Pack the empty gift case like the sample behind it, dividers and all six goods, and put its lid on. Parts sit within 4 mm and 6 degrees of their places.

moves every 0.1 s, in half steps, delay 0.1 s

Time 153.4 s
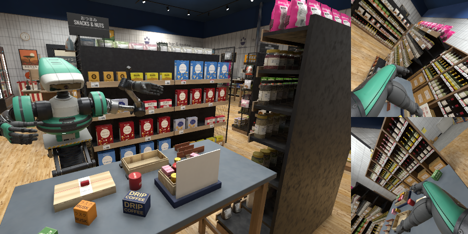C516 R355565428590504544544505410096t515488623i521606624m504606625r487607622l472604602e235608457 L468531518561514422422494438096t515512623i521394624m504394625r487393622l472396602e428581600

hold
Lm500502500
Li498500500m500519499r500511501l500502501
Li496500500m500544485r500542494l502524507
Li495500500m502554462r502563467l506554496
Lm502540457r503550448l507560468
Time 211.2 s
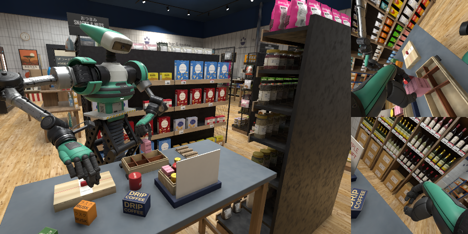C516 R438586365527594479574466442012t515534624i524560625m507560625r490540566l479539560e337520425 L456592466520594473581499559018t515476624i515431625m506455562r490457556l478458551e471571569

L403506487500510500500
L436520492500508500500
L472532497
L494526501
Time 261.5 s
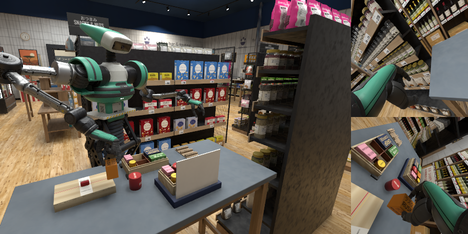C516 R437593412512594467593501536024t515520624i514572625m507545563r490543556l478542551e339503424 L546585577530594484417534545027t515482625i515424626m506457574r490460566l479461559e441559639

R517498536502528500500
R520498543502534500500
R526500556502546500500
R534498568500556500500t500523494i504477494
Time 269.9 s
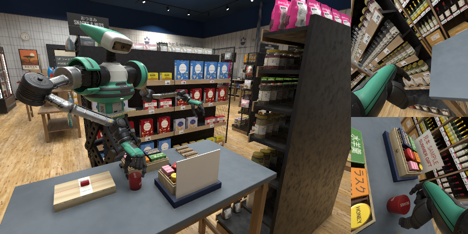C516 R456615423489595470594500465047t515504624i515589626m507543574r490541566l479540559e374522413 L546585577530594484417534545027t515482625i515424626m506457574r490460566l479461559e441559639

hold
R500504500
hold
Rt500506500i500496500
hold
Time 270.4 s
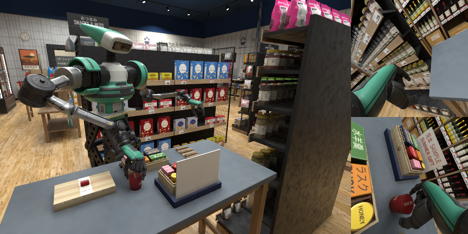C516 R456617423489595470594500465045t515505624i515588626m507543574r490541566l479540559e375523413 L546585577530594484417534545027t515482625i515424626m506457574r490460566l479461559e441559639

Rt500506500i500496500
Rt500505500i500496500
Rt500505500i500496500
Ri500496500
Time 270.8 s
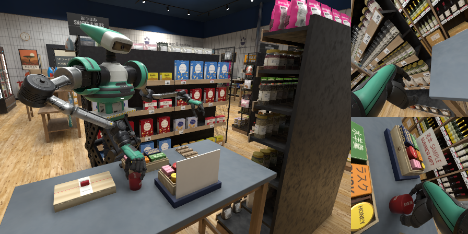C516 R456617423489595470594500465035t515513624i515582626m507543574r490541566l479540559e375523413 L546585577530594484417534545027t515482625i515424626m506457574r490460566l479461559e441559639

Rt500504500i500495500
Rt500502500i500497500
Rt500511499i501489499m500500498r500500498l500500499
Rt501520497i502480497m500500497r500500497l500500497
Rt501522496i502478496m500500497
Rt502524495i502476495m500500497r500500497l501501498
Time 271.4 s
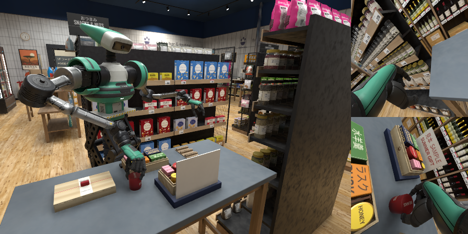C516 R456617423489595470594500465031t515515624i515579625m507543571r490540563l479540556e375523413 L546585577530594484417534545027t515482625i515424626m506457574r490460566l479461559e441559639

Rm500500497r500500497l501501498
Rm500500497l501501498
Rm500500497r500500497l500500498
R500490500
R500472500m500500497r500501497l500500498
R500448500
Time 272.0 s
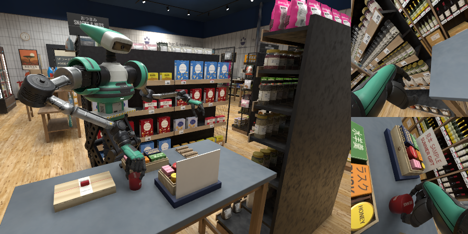C516 R456616423489595470594500465031t515516624i515579625m507543567r490540559l479540554e374522413 L546585577530594484417534545027t515482625i515424626m506457574r490460566l479461559e441559639

R500426500
R498416508500492500500m500501498r500501498l500501499
R495414524500476500500
R492432539498460500500
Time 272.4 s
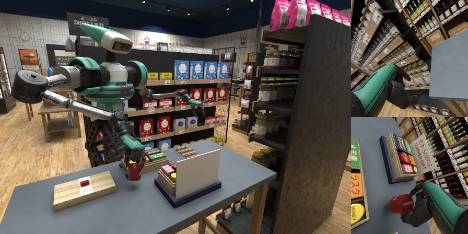C516 R456601424491595470595500469031t516516624i515579625m507544564r490542557l478541552e365518414 L546585577530594484417534545027t515482625i515424626m506457574r490460566l479461559e441559639

R490462551498446500500
R489486557498438500500
R489494559500436500500
R490494561500436500500
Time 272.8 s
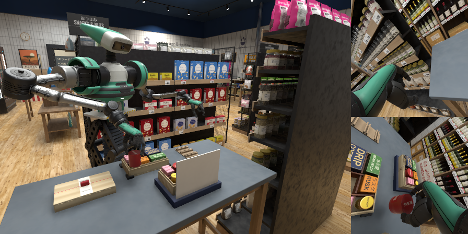C516 R454594435503595468600500508031t516516624i515579625m507544563r490542556l478542551e356516416 L546585577530594484417534545027t515482625i515424626m506457574r490460566l479461559e441559639

R490496559500436500500
R490496559500436500500
R491496557500438500500
R491496557500438500500
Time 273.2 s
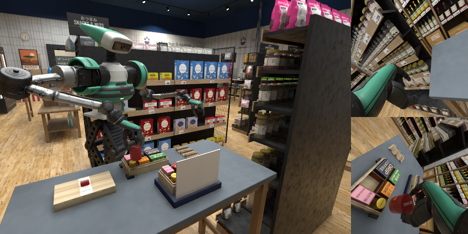C516 R453593447516595472586501551031t516516624i515579625m507544563r490542556l478542551e353516417 L546585577530594484417534545027t515482625i515424626m506457574r490460566l479461559e441559639

R491496557500436500500
R493496558500436500500
R493496556500436500500
R493500556500438500500e543494486
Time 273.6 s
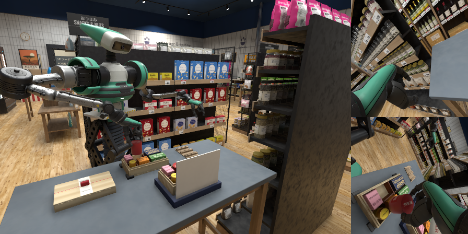C516 R451592460527595482555501584031t516516624i515579625m507544563r490542556l478542551e356516416 L546585577530594484417534545027t515482625i515424626m506457574r490460566l479461559e441559639

R492504553500440500500
R494514542500452502500
R495530526500472502500
R500530510500488500500t501524495m500501499r499501499l500500499
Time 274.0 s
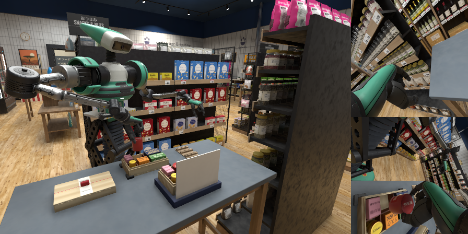C516 R450594470531595494519500598031t516516624i515579625m507544563r490542556l478542551e366516413 L546586577530594484417534545027t515482625i515424626m506457574r490460566l479461559e440559639

hold
hold
R498500500
hold
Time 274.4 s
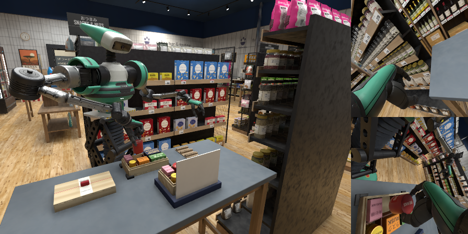C516 R450597471531595495516500599032t515516624i515579625m507545562r489543556l478542551e367517413 L546585577530594484417534545027t515482625i515424626m506457574r490460566l479461559e440559639

hold
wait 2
R502510500504500503500
R504524499506500503500
R504538499506498503500
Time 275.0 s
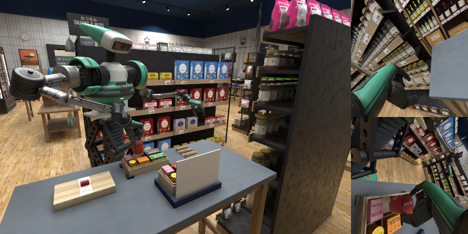C516 R450599471530595497516498599032t515516624i515579625m507545562r489543555l478542551e368517413 L546585577530594484417534545027t515482625i515424626m506457574r490460566l479461559e440559639

R502544498
R500546500e525510499
R500548500e527510499
R502542500
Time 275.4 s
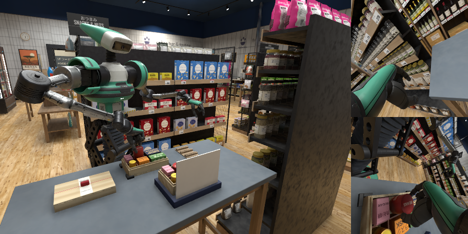C516 R451609471529596498515497599032t515516624i515579625m507545562r489543555l478542551e374520413 L546586577530594484417534545027t515482625i515424626m506457574r490460566l479461559e441559639

R500536500
R500528500
R498520500
R500510500
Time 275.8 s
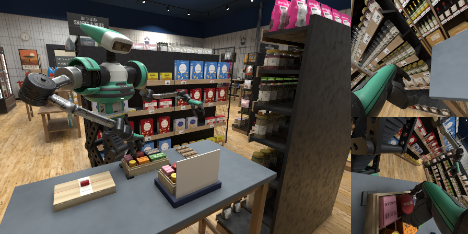C516 R451616471529596498516497599032t515516624i515579625m507545562r489543555l478542551e376522413 L546585577530594484417534545027t515482625i515424626m506457574r490460566l479461559e441559639

R500502500
hold
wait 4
R500498502500502500500
R498498502500504500500
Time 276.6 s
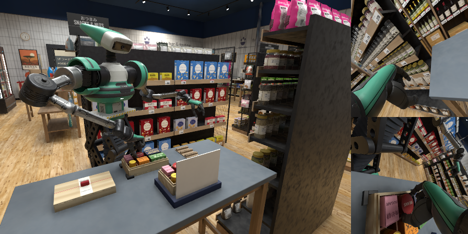C516 R451616471529596498516497599032t515516624i515580625m507545562r489543555l478542551e376522413 L546585577530594484417534545027t515482625i515424626m506457574r490460566l479461559e441559639

hold
R500500502
hold
R500500500
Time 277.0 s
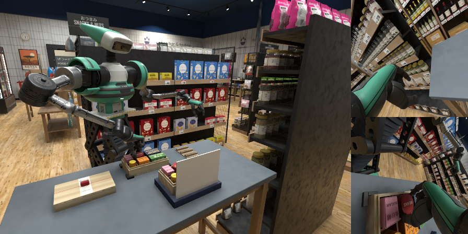C516 R451616471529596498517497598032t515516624i515580625m507545562r489543555l478542551e376522413 L546585577530594484417534545027t515482625i515424626m506457574r490460566l479461559e441559639

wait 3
R500500500
hold
hold
Rt500512499i501488499
Rt501500500i500499500
Rt500499500i500501500
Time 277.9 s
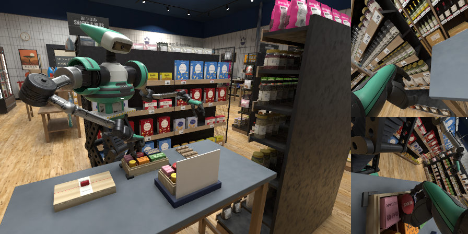C516 R451616471529596498517497598033t514515624i515580625m507545562r489543555l478542551e376522413 L546585577530594484417534545027t515482625i515424626m506457574r490460566l479461559e441559639

Rt500499500i500501500
Rt500499500i500502500
Rt500498500i500502500
R500500500t500495500i500504500m500499504r500499504l501499503
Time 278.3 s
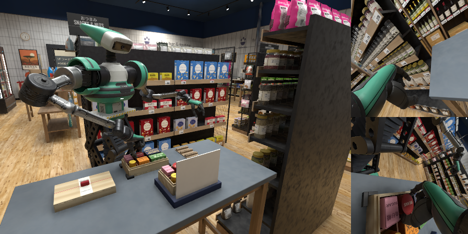C516 R451616471529596498517497598036t514513624i515583625m507545562r489543555l478542551e376522413 L546585577530594484417534545027t515482625i515424626m506457574r490460566l479461559e441559639

Rt500496500i500502500m500498507l500499503
Ri501500500m500499508r500498507l501498506
Rm500500507r500499504l500499503
R496492501i500499500m500500505r500500504
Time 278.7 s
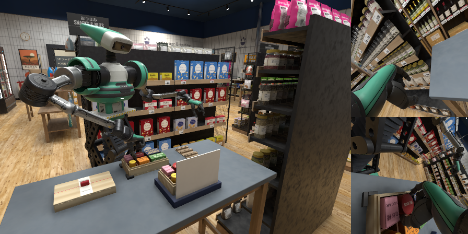C516 R450616471529596498517497598040t515509624i515584625m507544572r490541562l478540556e376522413 L546585577530594484417534545027t515482625i515424626m506457574r490460566l479461559e441559639

R491478502r500500502l500500502
R489462502r500500502
R489448502r500500502
R494446501l501500502
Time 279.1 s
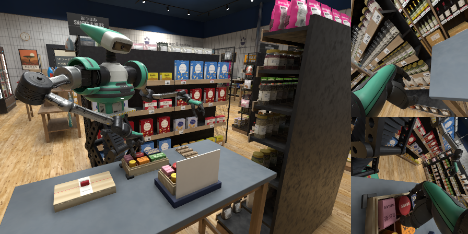C516 R449609471530595497517497598040t515509624i515584625m507543574r490541565l478539558e371520413 L546585577530594484417534545027t515482625i515424626m506457574r490460566l479461559e441559639

R498454502r500499501
R500470500
hold
R500496500
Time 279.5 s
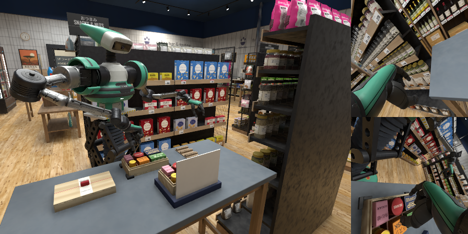C516 R448602471530596497517497598040t515509624i515584625m507543574r490540566l479539559e368518413 L546585577530594484417534545027t515482625i515424626m506457574r490460566l479461559e441559639

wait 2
Ri500501500m500500501
Rt500495501i502507501m499501512
Rt500488501i505512501m498510532
Rt501483499i508518499m499538546
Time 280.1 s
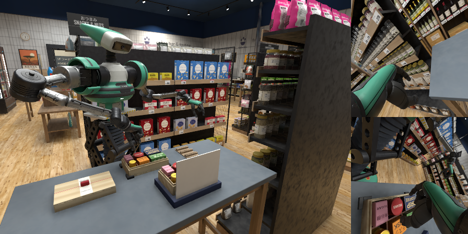C516 R448602471529596497517497598045t514506625i516589626m506543582r490540566l479539559e368518413 L546585577530594484417534545027t515482625i515424626m506457574r490460566l479461559e441559639

Rt501485498i506511499m501559536
Ri504508498m502544517
Rm501524502
Rm500511499
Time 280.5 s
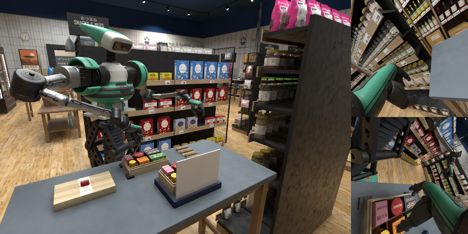C516 R448602471529596497517497598096t515489623i523604625m506598626r490540566l479539559e368518413 L546585577530594484417534545027t515482625i515424626m506457574r490460566l479461559e441559639

R500500500m500507500
R495498493502506500500t500505501i500492501m500492500
R487496483506520501500t500510501i500486501m500488500
R476494469510536502500t500514501i500486501m500489500
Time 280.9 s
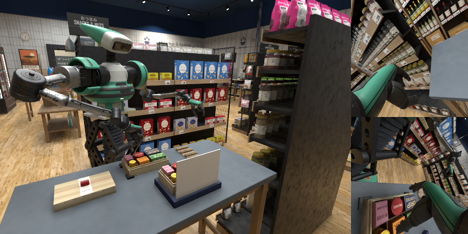C516 R448602471529596497520496598094t515491624i524600625m506600625r490540566l479539559e364518414 L546586577530594484417534545027t515482625i515424626m506457574r490460566l479461559e441559639

R466492455514552501500t500513500i500488500m500489500
R460490445516562501500t499512500i500488500m500488500
R457492441516564501500t499512500i500489500m500488500
R459494441516564499500t500512500i500489500m500488500e399490556
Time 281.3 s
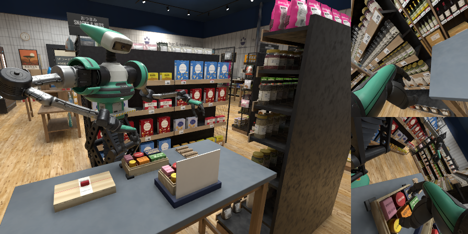C516 R441600461527596496556488582061t515508624i524583626m506585625r490540566l479539559e344516421 L546585577530594484417534545027t515482625i515424626m506457574r490460566l479461559e441559639

R458494443516564499500t500510500i500488500m500488500e409492560
R460494443516566499500t500509500i500494500m500490500e421490560
R458498443518564501500t500508500i500495500m500495500e432488558
R458502443518564501500t500503500m500497500e435502563
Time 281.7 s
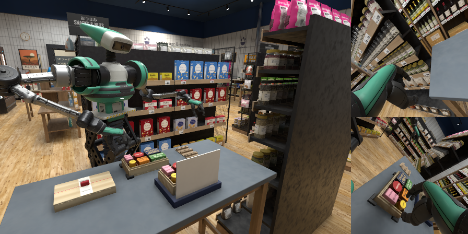C516 R431600448524597495589480541034t515522625i524571626m506570625r490540566l479539559e327514433 L546586577530594484417534545027t515482625i515424626m506457574r490460566l479461559e441559639

R458502443518564503500t500499500m500499500e437518571
R458504443518564503500t501504499i500497499m500497499r500500499l500500499e441534582 Le498502500
R459508441520564504500t500502500i500499500m500499500r500501500l500499500e449544584
R460510443522564504500e463540572
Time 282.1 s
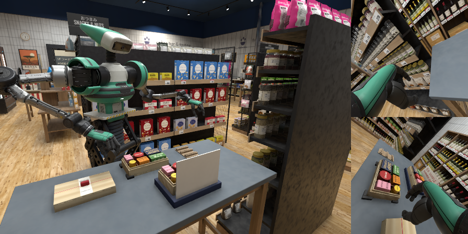C516 R423600437520598496598480500029t515524624i524568625m506568625r490540565l478539559e315520449 L546585577530594484417534545027t515482625i515424626m506457574r490460566l479461559e440559639

R460516443523562507500i500501500m500501500r500500501l501500501e477534555
R462518442525562507500e484524538
R460522441527562505500e493518523
R460522443528560501500e493506515
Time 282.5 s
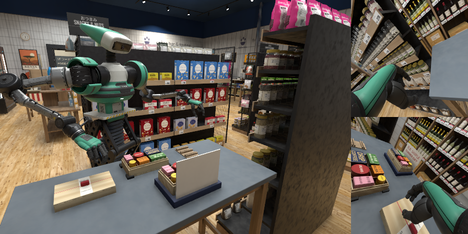C516 R414604426516599504588488454029t515524625i524569625m506569625r490540566l479539560e312525457 L546585577530594484417534545027t515482625i515424626m506457574r490460566l479461559e440559639

R460524445527560497500e496504509
R463520450524554494500e499500504
R469518459519544496500e498498502
R479510471513530496500e499504504
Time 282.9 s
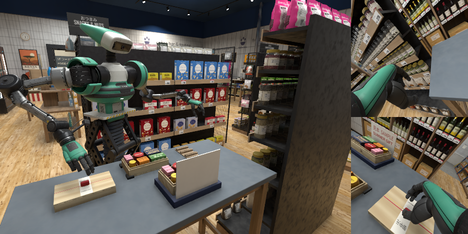C516 R406608415522596514562497421029t515524625i524569625m506569625r490540566l479539560e311525458 L546585577530594484417534545027t515482625i515424626m506457574r490460566l479461559e440559639

Re499504504
R498502498
hold
R500500500500500500500
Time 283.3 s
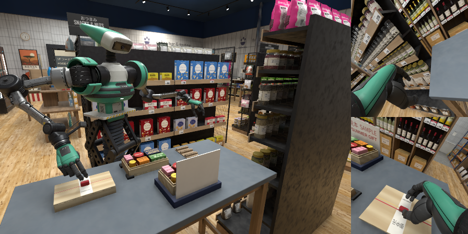C516 R405609413525596516554500416029t515524625i524569625m506569625r490540566l479539560e311525458 L546585577530594484417534545027t515482625i515424626m506457574r490460566l479461559e440559639

hold
hold
hold
R495512503500502500500e502502498
R489524504500506500500e500504502
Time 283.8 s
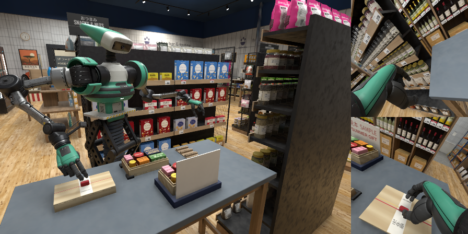C516 R404610413525596516553500415029t515524625i524569625m506569625r490540566l479539560e311525458 L546585577530594484417534545027t515482625i515424626m506457574r490460566l479461559e440559639

R489532502e503506496
R494532501500504500500e506508491
R498530500
R500526500
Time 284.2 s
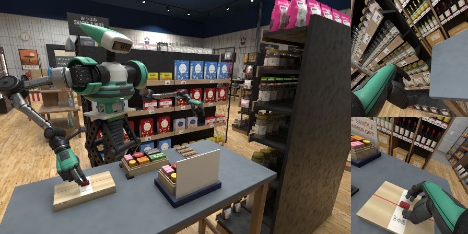C516 R403617413525596515551500414029t515524625i524569625m506569625r490540566l479539560e312527457 L546585577530594484417534545027t515482625i515424626m506457574r490460566l479461559e440559639

R500516500
hold
hold
Rt500504500i500498500m500498500
Rt500506500i500496500m500496500
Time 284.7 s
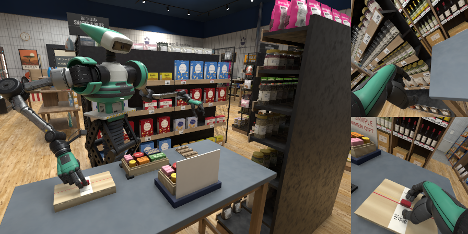C516 R403619413525596515551500414029t515524625i524569625m506569625r490540566l479539560e313529457 L546585577530594484417534545027t515482625i515424626m506457574r490460566l479461559e440559639

Rt500506500i500496500m500496500
Rt500505500i500496500m500496500
Rt500505500i500496500m500496500
Rt500505500i500496500m500496500
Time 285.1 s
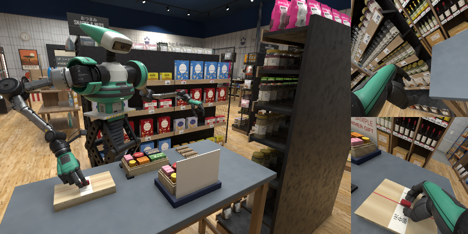C516 R403619413525596515551500414016t515532625i524563625m506563625r490540566l479539560e313529457 L546585577530594484417534545027t515482625i515424626m506457574r490460566l479461559e440559639

Rt500505500i500495500m500495500
Rt500502499i500499500m500499500
Rt501510496i499496498m500496498r500500498l500500499
Rt502519493i498493497m500493496r500500497l500500497
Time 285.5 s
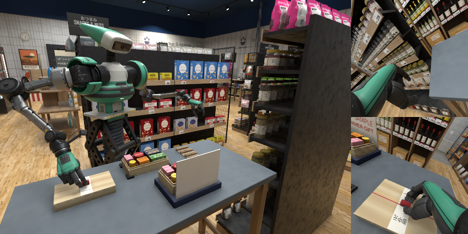C516 R403619413525596514551500414013t515533625i524562626m506562626r490540566l479539560e313529457 L546585577530594484417534545027t515482625i515424626m506457574r490460566l479461559e440559639

Rt502523491i498490496m500490495
Rr500500497l501500497
Ri499490497r500500497
Rl501501498
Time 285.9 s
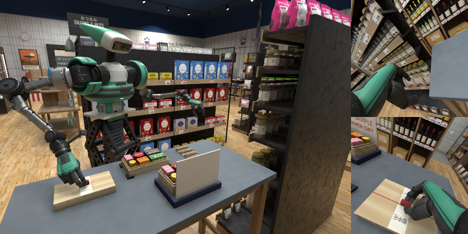C516 R403619413525596515551500414011t515536624i523561625m507561625r490540562l479539556e313529457 L546585577530594484417534545027t515482625i515424626m506457574r490460566l479461559e440559639

Rr500500497l500500498
hold
Rr500501497l500500498e506484481
Re506470471
R500500502502498500500e509464465
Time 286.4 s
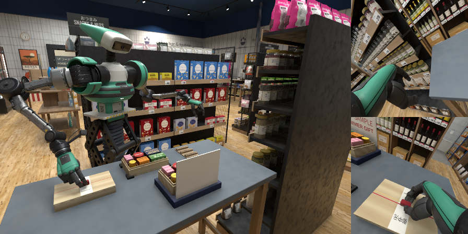C516 R403619413525596514550500414011t515536624i524561625m507561625r490540559l479540553e313526454 L546585577530594484417534545027t515482625i515424626m506457574r490460566l479461559e440559639

Rr500501498l500501498e511464465
Re512468468
R500502502e515468466
Rr500501499l500501499e516472469
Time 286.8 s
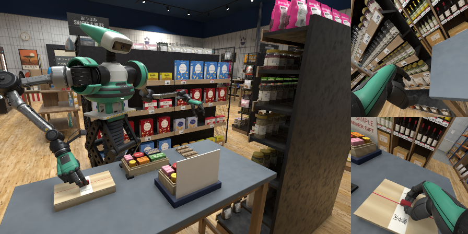C516 R403619413525596515551500414011t515536624i524561625m507561625r490541557l478541551e316519447 L546585577530594484417534545027t515482625i515424626m506457574r490460566l479461559e440559639

Re516476471
R500500502502500502500e519474473
R500502502e522474470
Re522472470
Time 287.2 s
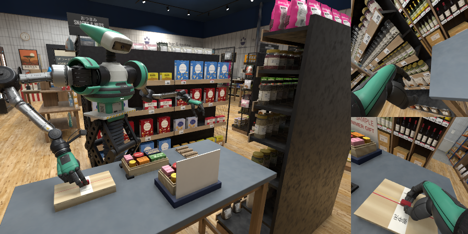C516 R403619413525596515551500414011t515535624i524561625m507561625r490542556l478542551e320514441 L546585577530594484417534545027t515482625i515424626m506457574r490460566l479461559e440559639

Re521478474
R498502502e523476474
Re526474472
R498504502502502500500e525478474
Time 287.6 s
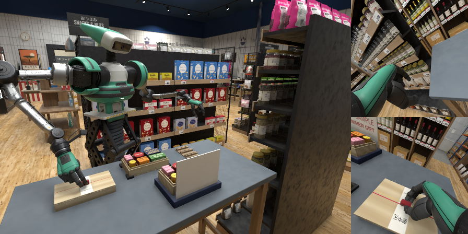C516 R403619413525596514551499414011t515536624i524561625m507561625r490542556l478542551e324509436 L546585577530594484417534545027t515482625i515424626m506457574r490460566l479461559e440559639

Re525482476
Re527478475
Re529480475
Rt503520492m498489495r499501500e527482479
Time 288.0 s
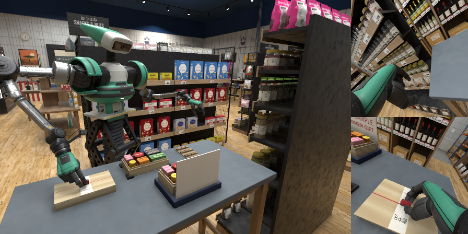C516 R403618413526595514551499414011t515536624i524561625m507562625r490542556l478542551e330504431 L546585577530594484417534545027t515482625i515424626m506457574r490460566l479461559e440559639

R498488502
R498468502
R500436500
R500414500500498500500
